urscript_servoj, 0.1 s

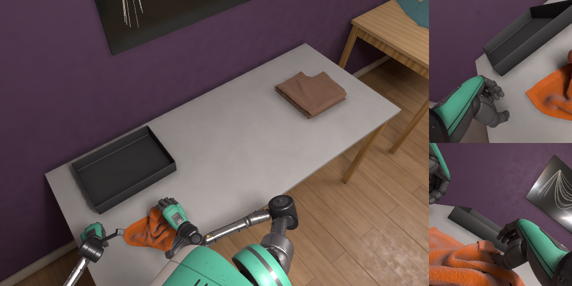R joints 61 55 -85 131 -29 -70 97, 516 -95 80, 70 10 -70, 70 3 71, 32, tips 15 24 124, 21 70 125, 4 70 125, -13 71 122, -27 73 109. L joints 81 54 -78 114 47 -67 62, 554 142 67, 3 -7 -100, -100 7 -4, 34, tips 15 -22 125, 21 -71 126, 4 -71 125, -12 -72 122, -28 -74 109. Torso joints 200. Base. Camera -59 41 1279, 49 -34 -80, -57 -82 0
servoj([1.0619, 0.9639, -1.4904, 2.2866, -0.5092, -1.2259, 1.6867]) # right
rq_move(171) # right
set_thumb([0.015, 0.024, 0.124]) # right
set_index([0.021, 0.070, 0.125]) # right
set_middle([0.004, 0.070, 0.125]) # right
set_ring([-0.013, 0.071, 0.122]) # right
set_little([-0.027, 0.073, 0.109]) # right
servoj([1.4164, 0.9465, -1.3624, 1.9854, 0.8149, -1.1609, 1.0812]) # left
rq_move(166) # left
set_thumb([0.015, -0.022, 0.125]) # left
set_index([0.021, -0.071, 0.126]) # left
set_middle([0.004, -0.071, 0.125]) # left
set_ring([-0.012, -0.072, 0.122]) # left
set_little([-0.028, -0.074, 0.109]) # left
set_torso([0.200])
set_base([0.000, 0.000, 0.0000])

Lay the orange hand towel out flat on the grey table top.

servoj([1.0529, 0.9509, -1.4919, 2.2521, -0.5247, -1.2080, 1.7017]) # right
rq_move(170) # right
set_thumb([0.015, 0.023, 0.124]) # right
set_index([0.021, 0.071, 0.125]) # right
rq_move(165) # left
set_ring([-0.013, -0.071, 0.122]) # left
set_little([-0.028, -0.073, 0.109]) # left
